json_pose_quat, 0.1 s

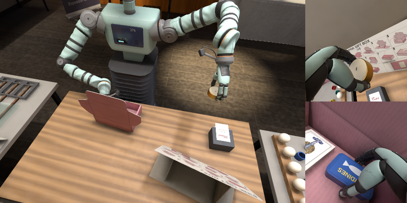R 418 -55 802, 2 24 -97, 99 -11 0, 69, tips 12 -2 105, 18 80 105, 3 79 105. L 461 483 1212, 1 0 -100, -96 -29 -1, 49, tips 13 -10 104, 17 -72 105, 4 -71 105. Base. Camera 943 298 1689, -62 -9 -78, -19 98 4
{"right": {"position": [0.418, -0.055, 0.802], "rotation": [0.083, -0.738, -0.664, -0.089], "gripper": 0.069, "thumb": [0.012, -0.002, 0.105], "index": [0.018, 0.080, 0.105], "middle": [0.003, 0.079, 0.105]}, "left": {"position": [0.461, 0.483, 1.212], "rotation": [0.002, -0.804, 0.594, -0.002], "gripper": 0.049, "thumb": [0.013, -0.010, 0.104], "index": [0.017, -0.072, 0.105], "middle": [0.004, -0.071, 0.105]}, "base": [0.000, 0.000, 0.000]}

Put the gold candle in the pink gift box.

{"right": {"position": [0.418, -0.055, 0.813], "gripper": 0.070, "index": [0.018, 0.081, 0.105], "middle": [0.003, 0.081, 0.105]}, "left": {"gripper": 0.035, "thumb": [0.014, -0.027, 0.102], "index": [0.017, -0.064, 0.106], "middle": [0.003, -0.062, 0.104]}}
